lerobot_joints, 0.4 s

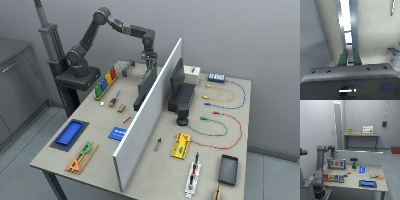R joints -7 47 54 0 79 -84, 691 15 200, -1 0 -100, -100 -3 1, 15. Torso joints 485. Base. Camera 1281 -1401 1162, -30 71 -64, 93 36 -4
{"j1.pos": -7.3, "j2.pos": 47.4, "j3.pos": 53.7, "j4.pos": 0.0, "j5.pos": 79.2, "j6.pos": -84.2, "grip.pos": 14, "t1.pos": 485.0, "forward.pos": 0.0, "left.pos": 0.0, "turn_left.pos": 0.0}

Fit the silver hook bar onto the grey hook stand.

{"j1.pos": -7.3, "j2.pos": 47.7, "j3.pos": 53.7, "j4.pos": -0.1, "j5.pos": 78.7, "j6.pos": -84.2, "grip.pos": 0, "t1.pos": 485.0, "forward.pos": 0.0, "left.pos": 0.1, "turn_left.pos": 0.0}
